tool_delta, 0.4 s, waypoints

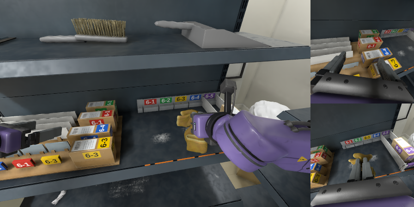R 129 277 331, -8 50 86, 100 0 9, 9. L -356 322 326, 22 52 83, 97 0 -26, 94. Base. Head 0 34. Camera 1399, 0 57 82, 100 0 0

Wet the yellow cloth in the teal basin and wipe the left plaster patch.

R500500500500500500496 L500500500
